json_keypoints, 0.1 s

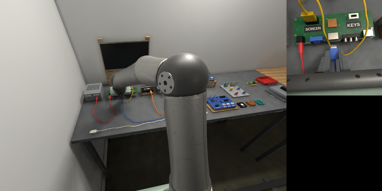R 599 172 51, 50 0 -87, 0 -100 0, 19. Base. Head -10 40. Camera 16 135 540, 75 -13 -64, -17 -99 0
{"arm": {"points": [539.6, 172.1, 154.7, 599.1, 191.2, 50.5, 599.1, 152.6, 50.5]}, "base": [0.0, 0.0, 0.000], "head": [-0.173, 0.699]}

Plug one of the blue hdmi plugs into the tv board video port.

{"arm": {"points": [541.0, 171.8, 154.6, 600.4, 181.8, 50.3, 600.5, 161.6, 50.3]}, "base": [0.0, -0.1, 0.000]}
